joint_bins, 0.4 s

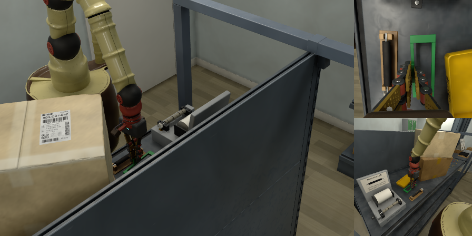R joints 5 11 38 102 1 30 -104, 505 -37 66, -2 1 -100, 99 15 -2, 5. Torso joints 415. Camera 1644 -802 1236, -61 52 -59, 67 74 -5

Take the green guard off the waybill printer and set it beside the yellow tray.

129 137 132 123 129 122 126 40 128
